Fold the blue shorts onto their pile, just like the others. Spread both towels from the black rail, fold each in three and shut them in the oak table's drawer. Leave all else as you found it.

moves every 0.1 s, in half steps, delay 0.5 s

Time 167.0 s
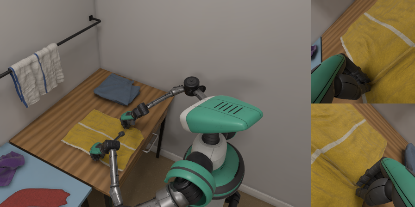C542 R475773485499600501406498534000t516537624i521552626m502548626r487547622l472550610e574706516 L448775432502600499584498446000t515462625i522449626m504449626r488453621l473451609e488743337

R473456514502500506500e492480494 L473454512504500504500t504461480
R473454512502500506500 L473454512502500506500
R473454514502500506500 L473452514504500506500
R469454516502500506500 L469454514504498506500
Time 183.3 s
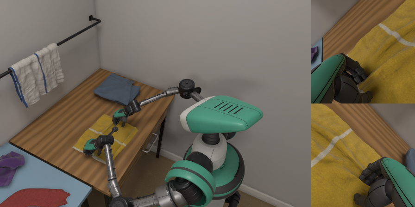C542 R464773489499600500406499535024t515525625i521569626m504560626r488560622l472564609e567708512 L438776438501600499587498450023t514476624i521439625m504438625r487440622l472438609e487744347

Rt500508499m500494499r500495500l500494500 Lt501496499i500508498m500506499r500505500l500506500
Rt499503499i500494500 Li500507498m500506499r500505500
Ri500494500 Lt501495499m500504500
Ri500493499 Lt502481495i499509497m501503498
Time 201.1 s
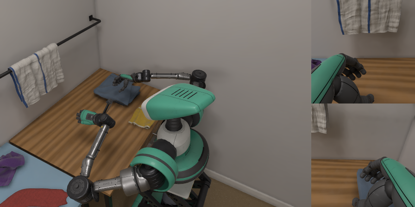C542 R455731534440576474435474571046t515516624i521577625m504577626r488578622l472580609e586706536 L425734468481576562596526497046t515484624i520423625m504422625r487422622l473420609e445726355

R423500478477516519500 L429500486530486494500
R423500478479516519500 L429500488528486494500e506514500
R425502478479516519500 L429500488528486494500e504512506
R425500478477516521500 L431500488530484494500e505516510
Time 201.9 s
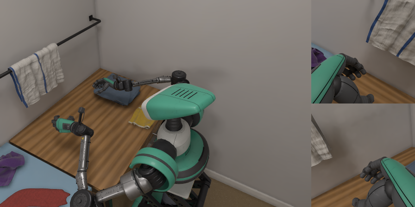C542 R422729524417546468458488590046t515516624i521577625m504577626r488578622l472580609e555713540 L394733462471546584596512526046t515484624i520423625m504422625r487422622l473420609e449733347

R443502511 L443498523e486490543
R447498511 L447498521e488488543
R468498506 L469498512e493492526
R490496501 L490496505
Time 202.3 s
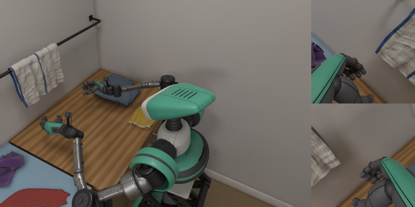C542 R405729519409528470469499595046t515516624i521577625m504577626r488578622l472580609e538720535 L378732460464528589593501538046t515484624i520423625m504422625r487422622l473420609e450737350

L502498500
hold
hold
hold
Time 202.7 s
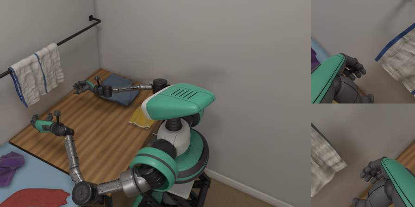C542 R392729520408526471470500596046t515516624i521577625m504577626r488578622l472580609e527723530 L365733464463526589592499539046t515484624i520423625m504422625r487422622l473420609e448735359

R500500502
hold
hold
hold
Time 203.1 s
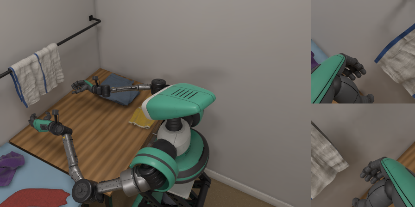C542 R391729520408526471470500596046t515516624i521577625m504577626r488578622l472580609e526722529 L364732465463526589592500539046t515484624i520423625m504422625r487422622l473420609e447735360

hold
hold
hold
hold
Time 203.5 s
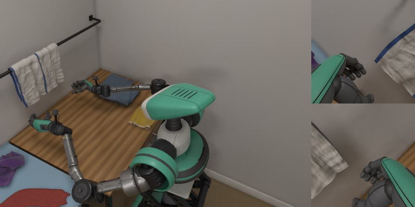C542 R391729520408526472471500596046t515516624i521577625m504577626r488578622l472580609e526722529 L364732465463526589592500539046t515484624i520423625m504422625r487422622l473420609e447735360

hold
R472494510 L471496512
R443490519 L443494523
R427490524 L432494530500498502500
R431490522500502502500 L435496528
R461490512 L461496518
R488492503 L488496505500500500500e495486514
R502496502e498492500
hold
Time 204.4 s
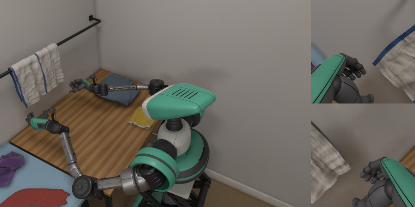C542 R385728522408526471470500596046t515516624i521577625m504577626r488578622l472580609e521722526 L358731467463526589592500539046t515484624i520423625m504422625r487422622l473420609e446733366

hold
R494488500 L492488504
R490474499500498498500 L486476509
R494464498 L490468507
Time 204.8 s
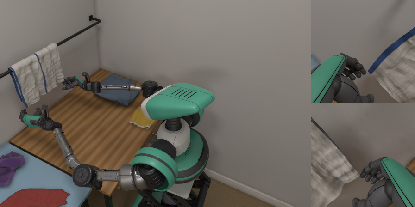C542 R375727525407526472471500596046t515516624i521577625m504577626r488578622l472580609e512721520 L349731471462526589592500539046t515484624i520423625m504422625r487422622l473420609e445729375

R500466500 L498472502
R502464500 L500470500
R500468500 L500472500
R500478500 L500482500
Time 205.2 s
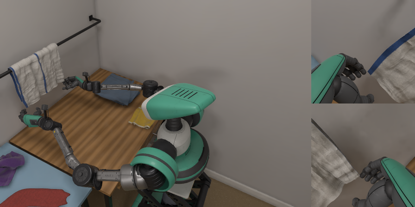C542 R375726525407526472471500596046t515516624i521577625m504577626r488578622l472580609e512719520 L348730471462526589592500539046t515484624i520423625m504422625r487422622l473420609e445728375

hold
hold
R500500500
Rt500503500i500497500m500497500r500497500l500497500 Lt500496500i501503500m500502500r500503500l500504500
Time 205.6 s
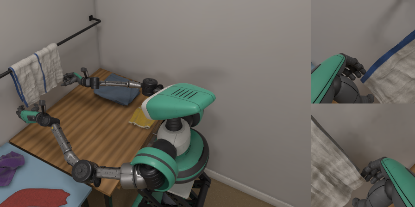C542 R375718525408526471470500596046t515516624i521577625m504577626r488578622l472580609e511715520 L347724472462526589592500539046t515484624i520423625m504422625r487422622l473420609e444725377

Rt500506500i500495500m500495500r500495500l500495500 Lt500494500i501505500m500504500r500505500l500506500
Ri500495500m500495500r500494500l500495500 Li500505500m500504500r500505500l500506500
Rt500504500i500495500m500494500r500494500l500495500 Lt500496500i500505500m500504500r500505500l500506500
Rt500504500i500495500m500494500r500494500l500495500 Lt500496500i500505500m500504500r500505500l500505500
Rt500504500i500495500m500494500r500494500l500495500 Li500505500m500504500r500505500l500505500
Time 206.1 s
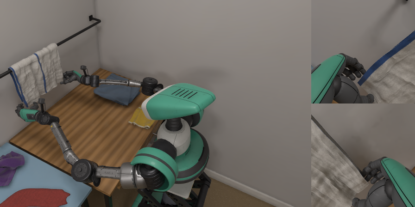C542 R374716525408526471470500596046t515516624i521577625m504577626r488578622l472580609e511714520 L347722472462526589592500539046t515484624i521423625m504422625r487422622l473420609e444724377

Rt500504500i500495500m500494500r500494500l500495500 Lt500496500i500505500m500504500r500505500l500505500
Rt500504500i500495500m500494500r500494500l500495500 Lt500496500i500505500m500504500r500505500l500505500
Rt500504500i500495500m500494500r500494500l500495500 Lt500496500i500505500m500504500r500505500l500504500
Rt500505500i500495500m500494500r500494500l500495500 Lt500496500i500505500m500504500r500505500l500504500
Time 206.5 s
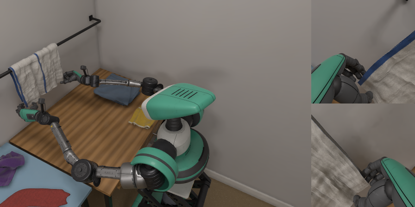C542 R374716525408526471470500596033t515522624i521570625m504570626r488570622l472573609e511714520 L347722472462526589592500539034t515477624i521429625m504428625r487428622l473429609e444724377

Rt500505500i500495500m500494500r500494500l500495500 Lt500496500i500505500m500504500r500505500l500504500
Rt500505500i500495500m500494500r500494499l500495500 Lt500496500i500505500m500504500r500505500l500504500
Rt500505500i500495500m500494500r500494499l500495500 Lt500496500i500505500m500504500r500505500l500504500
Rt500505500i500494500m500494500r500495500l500495500 Lt500496500i500506500m500504500r500505500l500504500
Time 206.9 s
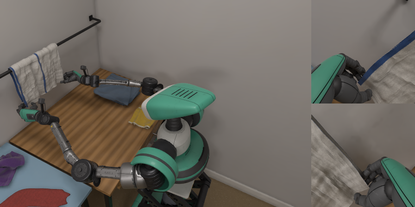C542 R374716525408526471470500596021t515527624i521564625m504562626r488562622l472567609e511714520 L347722472462526589592500539024t515473624i521436625m504433625r487435622l473435609e444724377

Rt500505500i500494500m500494499r500496500l501495500 Lt500495500i500506500m500504500r500506500l500504500
Rt500505500i500494499m500495499r500495500l501495500 Lt500495500i500506499m500505500r500506500l500504500
Rt500505500i500494499l500495500 Lt500495500i500506499m500505500r500506500l500504500
Rt500506500i500495499l500495500 Lt500495500i500505499m500505500r501505500l500505500
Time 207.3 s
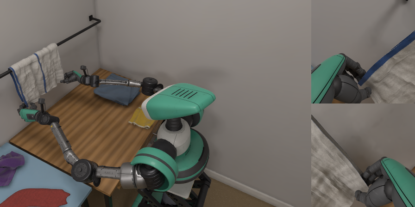C542 R374716525408526471470500596008t515533624i521558626m504554626r488555622l472560609e511714520 L347722472462526589592500539013t515468624i521442626m504438625r487441622l472440609e444724377

Rt500508499l500496500 Lt500494500m500505500l500505500
Rt501516495i499491497m500494498 Lt500492499m500505500
Rt503529487i498484493m501491495 Lt500496499i499503499m500505500
Rt504539479i498478489m502489493 Lt500494498i499504499m500500499
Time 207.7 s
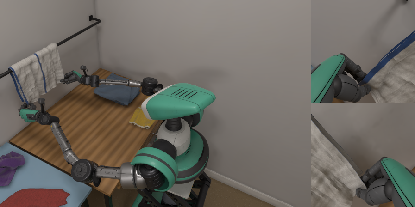C542 R374716525408526471470500596000t515537625i521552626m504549626r488549622l473554609e511714520 L347722472462526589592500539002t515463625i521448626m504444625r487449622l472445609e444724377

Rt504537480m502490494 Lt502481493i498511496m500503498
Ri495479490 Lt504468486i498517492m500506496
Lt505461479i497522489m501509495
Lt506461480i498523489
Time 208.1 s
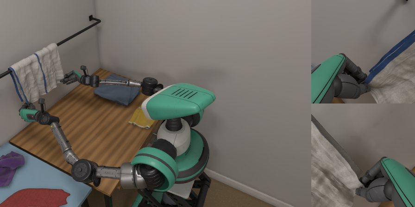C542 R374716525408526471470500596000t516539626i521551626m503547626r488547622l472549609e511714520 L347722472462526589592500539000t515462626i522449626m504450626r488453622l472450609e444724377

Lt506464481
hold
hold
hold
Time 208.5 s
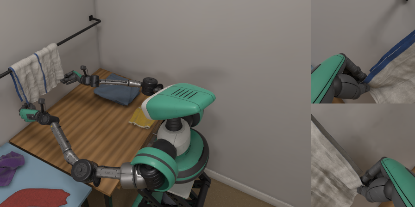C542 R374716525408526471470500595000t515543624i521551626m503545624r488547621l472549609e511714520 L347722472462526589592500539000t514460625i521448626m504451624r488453622l472451609e444724377

hold
hold
hold
hold
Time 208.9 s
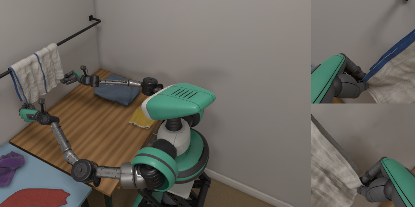C542 R374716525408526471470500595000t515542624i522551626m503545624r488547621l472549609e511714520 L347722472462526589592501539000t514456624i522448626m505450625r488453622l472451609e444724377

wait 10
L502498500
R502498498
hold
L500498500
hold
hold
hold
hold
R504498500 L506498498
R522500493e519502519 L525500487500500498500
R543502484500502500500e538506532 L547500473e499520440
R557500477502500500500e546506538 L558496469498502500500e500516434
R559494473504496498500 L560492471494504502500e505510438
R557492473506496496500 L559494473492504500500e505506444
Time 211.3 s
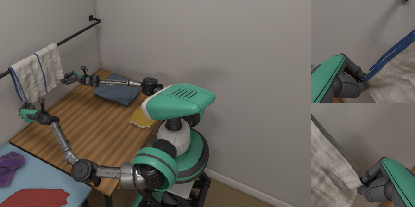C542 R375716525408526471470500595000t515542624i522551626m503545624r488547621l472549609e511714520 L347722472462526589592500539000t514456624i522448626m505450625r488453622l472451609e444724377

R555494475506496494500 L557494475492504500500e505502448
R555496473506494494500 L557494475492504500500e507500450
R555492473506494496500 L557492475492506502500t506467482e507498452
R557492473506496496500 L557492473492506502500e509496451
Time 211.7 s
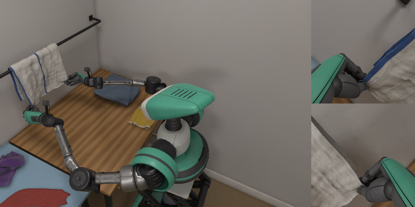C542 R382716522408527472471499596000t515542624i522551626m503545624r488547621l472549609e518715525 L355722468462527589592500539000t514456624i522448626m505450625r488453622l472451609e444727367

R557492473506496496500 L557494473492504500500e509496453
R555492473506494494500 L557492473492504500500e510494455
R555494473506494494500 L557492475492504502500e512492457
R557492475506496496500 L557492475492506502500
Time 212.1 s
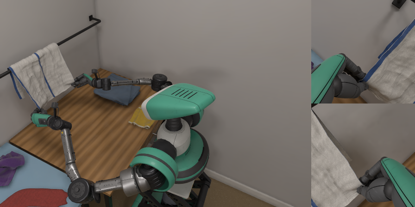C542 R394715517410531471468496595000t515542624i522551626m503545624r488547621l472549609e527714531 L368721462464531588593503537000t514456624i522448626m505450625r488453622l472451609e445728356

R557492473506496496500 L559492475492506502500
R555494473506496494500 L557494475492504500500
R551492475506496496500 L551492475494504500500
R531496484504496498500 L531496484
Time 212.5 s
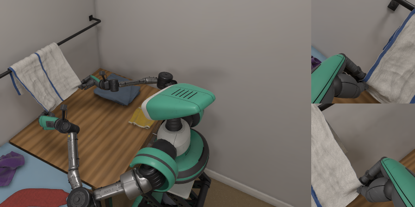C542 R407714511412535469465493593000t515543624i522551626m503545624r488547621l472549609e536713536 L380719456467536587594506533000t513456624i522448626m505450625r488453622l472451609e447727346

L512498495498502500500
Rm502493496
hold
hold
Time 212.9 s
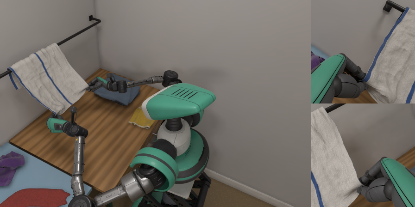C542 R419713506414540469462490592000t515543624i522551626m503545624r488547621l472549609e544712538 L392718451469540586595510530000t513455624i522448626m505450625r488453622l472451609e450725337

R502498500m501492495
hold
hold
hold
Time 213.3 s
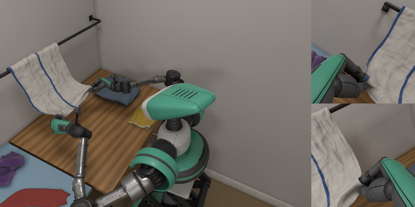C542 R423713504415541468461489591000t515543624i522551626m503545624r488547621l472549609e547711539 L397717449470542586595510528000t513455624i522448626m505449625r488453622l472451609e451725335

hold
hold
hold
hold
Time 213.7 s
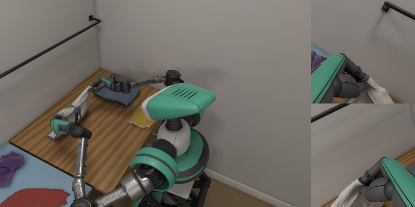C542 R423713504415541468461489591000t516543624i522552626m503544624r488547621l472549609e547711539 L397717449470542586595510528000t513455624i522448626m505449625r488453622l472451609e451725335

hold
hold
hold
hold
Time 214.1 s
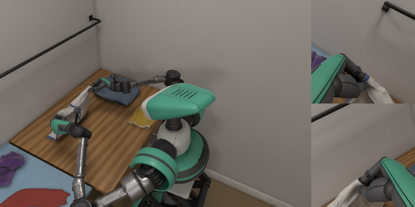C542 R423713504415541468461489591000t516543624i522552626m503544624r488547621l472549609e547711539 L396717449470542586595510528000t513455624i522448626m505449625r488453622l472451609e451725335

hold
hold
hold
hold
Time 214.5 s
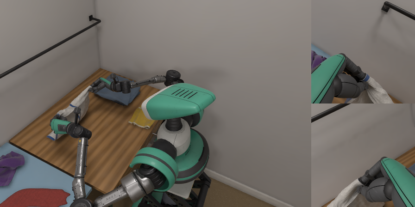C542 R423713504415541468461489591000t516543624i522552626m503544624r488547621l472549609e547711539 L396717449470542586595510528000t513455624i522448626m505449625r488453622l472451609e451725335

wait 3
R492474504500500498500 L492474502498500500500
R482448509502498498500e484474499 L482448507496502502500e485474517
R479436511504496498500 L478436509496502502500e481468523
R481436511504498496500 L480438509496502500500e483472523
R481436511504498496500 L480436507496502500500
R481436511 L480436507496502502500
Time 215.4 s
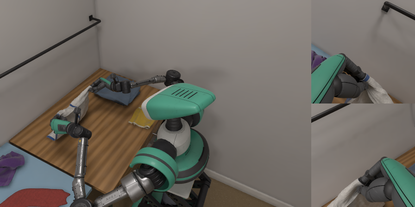C542 R423713504415541468461489591000t516543624i522552626m503544624r488547621l472549609e547711539 L396717449470542586595510528000t513455624i522448626m505449625r488453622l472451609e451725335

R480438509502498498500 L478440507496502502500
R479438511504498498500 L478438509496502502500
R473434514504498498500 L475434511
R469432516e469466484 L469430514498500500500e486462537
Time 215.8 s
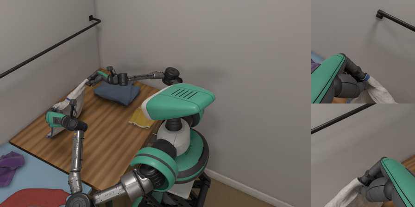C542 R419701506416544468459488590000t516543624i522552626m503544624r488547621l472549609e543706538 L392706450471544585596512526000t513455624i522448626m505449625r488453622l472451609e448719339

R467430516500498500500e467464482 L467430514498500500500
R467430516e463464478 L467430514498500502500
R467430516502500500500 L467430514498500502500
R467430516502500498500 L467430516498500500500
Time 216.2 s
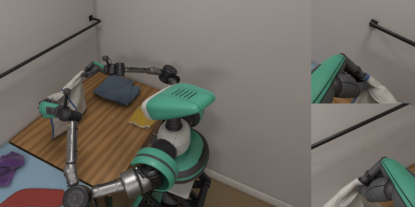C542 R415688508418547468457486589000t516543624i522552626m503544624r488547621l472549609e538701536 L388693452472546584596514524000t513455624i522448626m505449625r488453622l472451609e445714345

R467430516 L469428516498500500500
R469432516502500500500 L469432514
R475448513 L475448511
R481466511500500502500 L480466509500500502500
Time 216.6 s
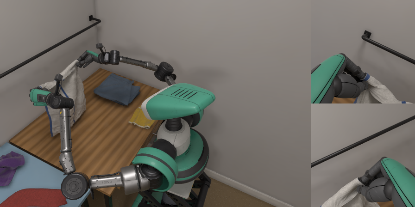C542 R408673511419548467456486589000t516543624i522552626m503544624r488547621l472549609e530693532 L381678456472548584596515523000t513455624i522448626m505449625r488453622l472451609e442705353

R482476509t504533482 L482476507
R484476507 L484478507
R490486505 L490486505
R498496502
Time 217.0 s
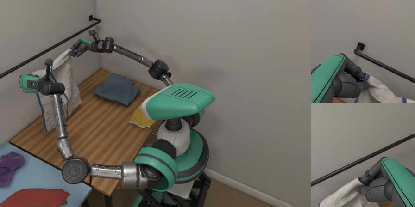C542 R400658515420549467455486588000t516544624i522552626m503544624r488547621l472549609e521686525 L373663459473549583596515522000t513455624i522448626m505449625r488453622l472451609e442696365

hold
hold
hold
hold
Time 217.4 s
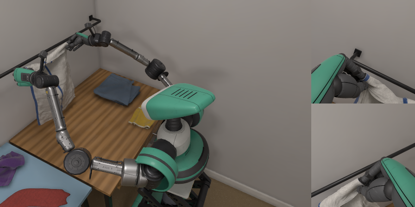C542 R396652517419549467455485588000t515544624i522552626m503544624r488547621l472549609e517682520 L369657461473549583596515522000t513455624i522448626m505449625r488453622l472451609e442692370

hold
hold
hold
hold
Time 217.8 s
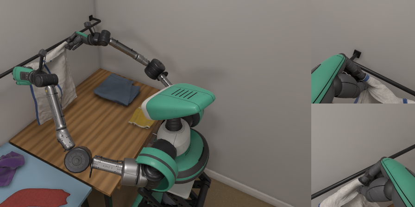C542 R396651517419549467455485588000t515543624i522552626m503544624r488547621l472549609e516682520 L369656461473549583596515522000t513455624i522448626m505449625r488453622l472451609e443691371

hold
hold
hold
hold
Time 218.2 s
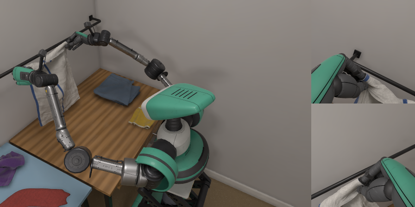C542 R396652517419549467455485588000t515543624i522552626m503544624r488547621l472549609e516682520 L369656461473549583596515522000t513455624i522448626m505449625r488453622l472451609e443691371

hold
hold
hold
hold
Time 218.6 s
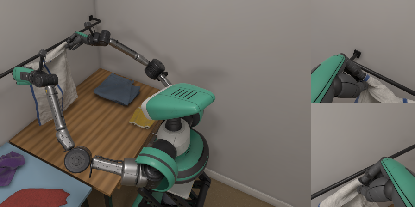C542 R396652517419549467455485588000t515543624i522552626m503544624r488547621l472549609e516682520 L369656461473549583596515522000t513455624i522448626m505449625r488453622l472451609e443691371

hold
hold
hold
hold
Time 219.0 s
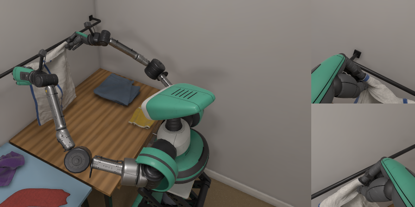C542 R396652517419549467455485588000t515543624i522552626m503544624r488547621l472549609e516682520 L369656461473549583596515522000t513455624i522448626m505449625r488453622l472451609e443691371

hold
hold
hold
R500520498502498498500 L500520498498500500500
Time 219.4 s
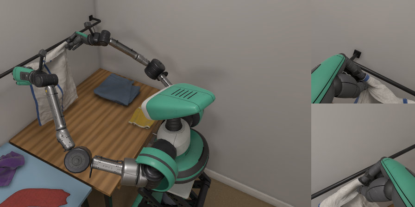C542 R396652517419549467455485588000t515543624i522552626m503544624r488547621l472549609e516682520 L369656461473549583596515522000t513455624i522448626m505449625r488453622l472451609e443691371

R502544498504498498500e513516517 L500542498496502500500e495520482
R500554500506498498500e517520521 L498554500494502500500e497526476
R502550500506496498500 L502552502494504500500e497524478
R508550498506496496500 L508548498494504500500
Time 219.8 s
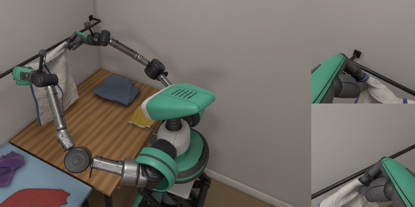C542 R396652517419549467455485588000t515543624i522552626m503544624r488547621l472549609e516682520 L369656461473549583596515522000t513455624i522448626m505449625r488453622l472451609e443691371

R514544493506496494500 L512542495492504502500
R516542493506494494500 L514542493490504503500
R518542491508494494500 L518542491490506503500
R525544487508494494500 L525544489490506501500
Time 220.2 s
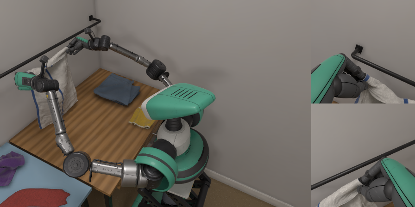C542 R396660517420551468454483587000t515544624i522552626m503544624r488547621l472549609e519685523 L369665461473551582596517521000t513455624i522448626m505449625r488453622l472451609e442695368

R535544484508494494500 L535542484490506501500
R539544482508494494500 L541542482490506503500
R541544480508494494500e535510520 L541544482490506503500
R541544480510494491500 L541542482488506503500
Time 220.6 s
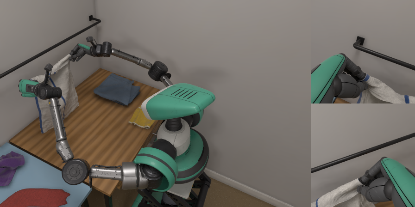C542 R398671516423556467450481585000t515544624i522552626m503544624r488547621l472549609e522690527 L371675460475556579597519517000t513455623i522448626m505449625r488453622l472451609e441700363

R541542480510494491500 L541540482488506503500
R541542480508494492500 L541542482488506501500
R541540480508494494500 L541540484490506501500e510506463
R541540480508494494500 L541540484490506503500
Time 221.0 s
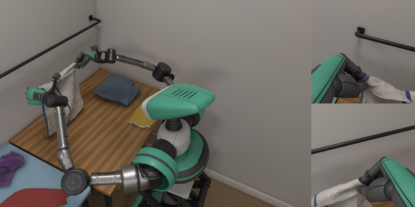C542 R406681512427561468446478581000t515544624i522552626m503544624r488547621l472549609e528694531 L379685456477561576597522511000t513454623i522448626m505449625r488453622l472451609e442705356

R543540480508494492500 L543540482488506503500
R543540478508492492500 L543540482488506501500
R541542480510492491500 L541540482488506501500
R541542480510494491500e532500508 L541540482488506503500
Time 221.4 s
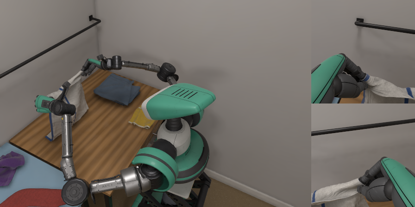C542 R415690508432566470442476578000t515544624i522552626m503545624r488547621l472549609e536697535 L388695452479567572597524506000t513454623i522448626m505448625r488453622l472451609e444709347

R541540480510494493500e530502506 L541542482488506503500
R541538478510492493500e528510506 L541540482488508503500
R541540480510492491500e526508505 L543540482488508501500
R541542480508494492500 L543542482488506501500
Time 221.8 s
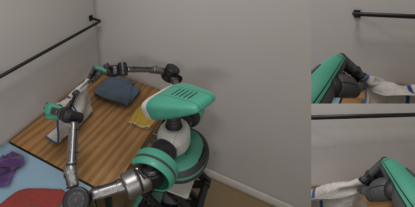C542 R424700504437572471437474573000t515544624i522552626m503545624r488547621l472549609e542700538 L397704448481572567597526500000t513454623i522448626m505448625r488453622l472451609e446711340

R539536480508494492500 L539536484488506503500
R525524487 L524524491
hold
L500502500
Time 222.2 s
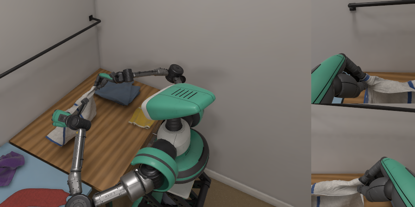C542 R433709499441577474433472568000t515545624i522552626m503545624r488547621l472549609e549701539 L406713444482577562596528493000t513454623i522448626m505448625r488453622l472451609e449712333

R498500502
hold
hold
R500498500 L500498500
